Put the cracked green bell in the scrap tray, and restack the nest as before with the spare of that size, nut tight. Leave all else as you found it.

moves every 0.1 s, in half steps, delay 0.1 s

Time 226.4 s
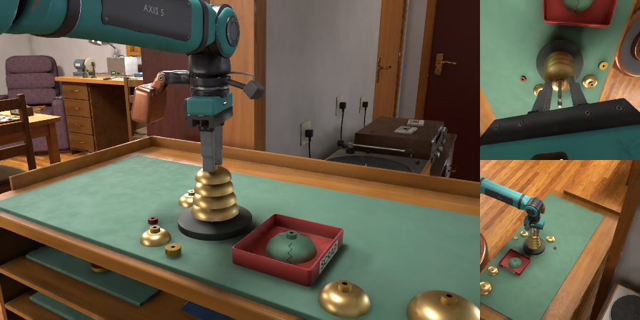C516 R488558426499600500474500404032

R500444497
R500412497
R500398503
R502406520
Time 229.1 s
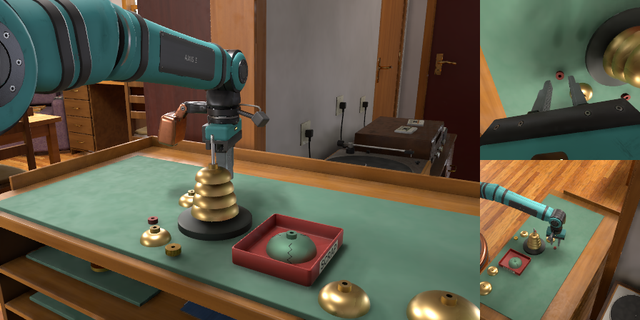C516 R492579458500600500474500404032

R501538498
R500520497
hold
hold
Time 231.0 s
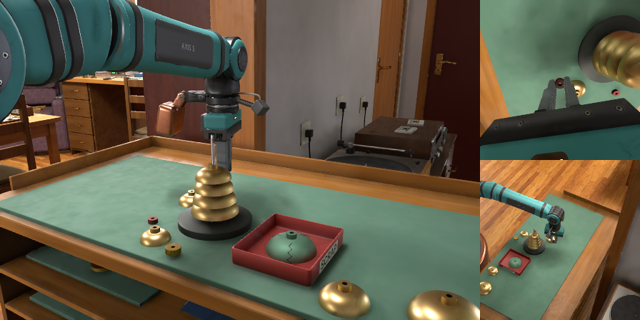C516 R492565453500600500474500404017

R487374405
R485384395
R486404391
R486428396
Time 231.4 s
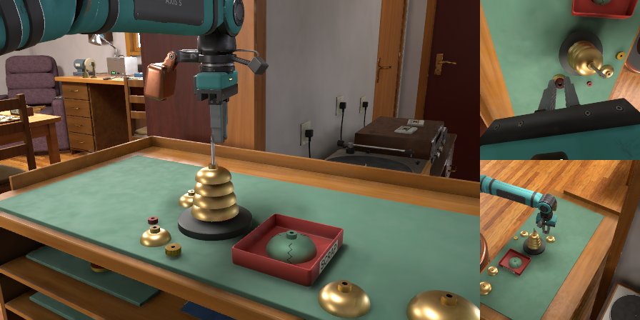C516 R490546439500600500474500404017

R490462420
R492488447
R496502471
R497506485
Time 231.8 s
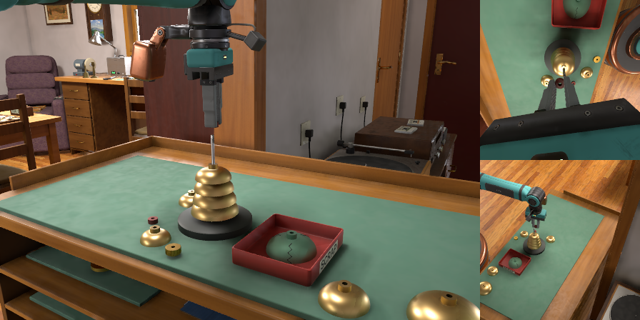C516 R488540427500600500474500404017

hold
hold
hold
hold
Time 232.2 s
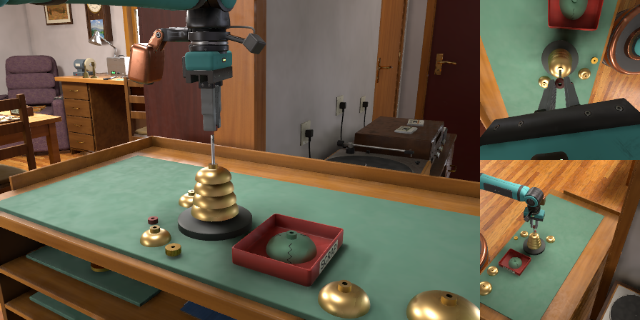C516 R488541426500600500474500404017

R500512497
R500530497
R500546497
R498556499
R498558499
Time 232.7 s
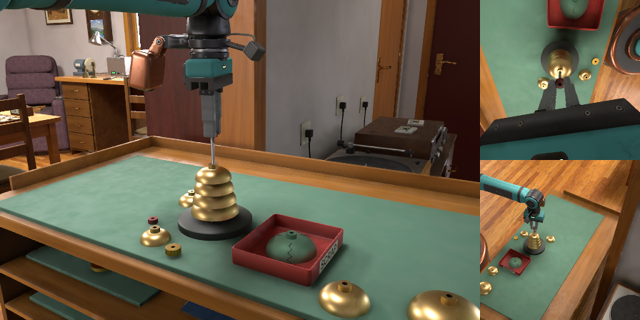C516 R488545426500600500474500404017

R498556499
R500546497
R500534497
R498520496
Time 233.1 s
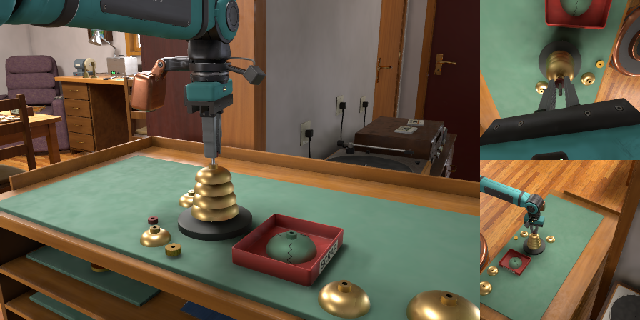C516 R488554426500600500474500404017

hold
hold
hold
hold
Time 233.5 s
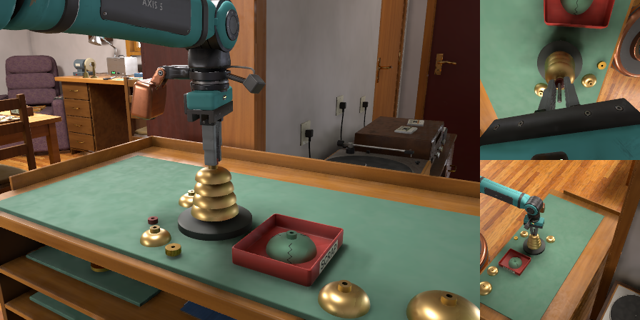C516 R488556426500600500474500404017

R498500499500500500516
hold
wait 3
R500498497
hold
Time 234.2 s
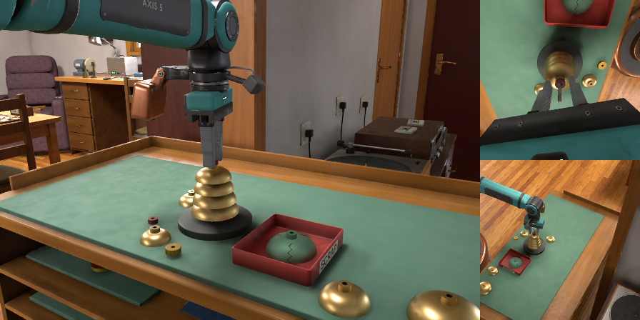C516 R488556426500600500474500404033

hold
R500474497
R500450497
R498422499
R499410502
R490420518
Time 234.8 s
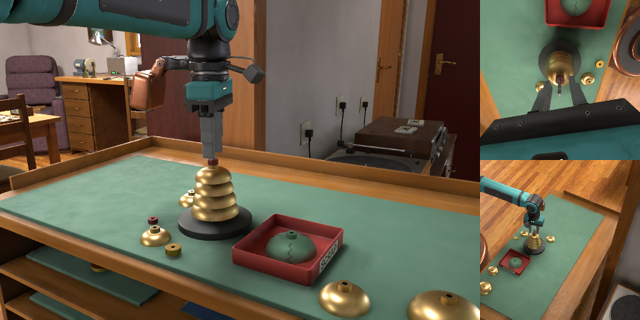C516 R488549426500600500474500404033

R480444538
R465486565
R453526586
R450562593
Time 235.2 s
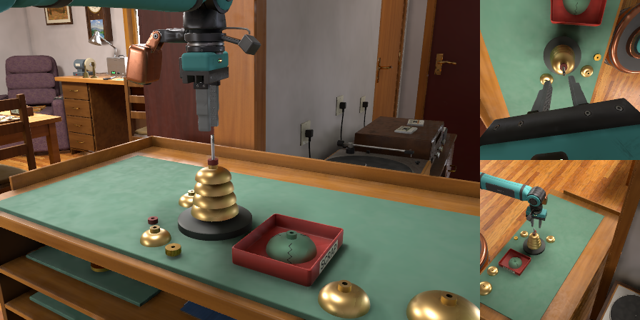C516 R485541432500600500474500404033

R448586592
R456604580
R463614565
R473612545
